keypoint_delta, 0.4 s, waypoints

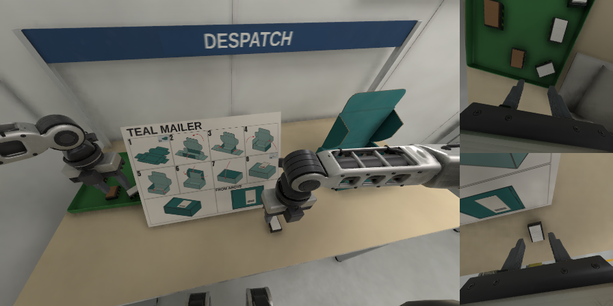R 133 430 172, 0 100 0, 98 0 18, 48. L -346 406 251, 1 100 0, 97 -1 22, 48. Base. Head -3 46. Camera 1311, 0 72 70, 100 0 0

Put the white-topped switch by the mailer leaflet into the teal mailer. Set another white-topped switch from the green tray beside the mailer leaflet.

R500500500501500500501500500 L496512604498500501498498501 E500500
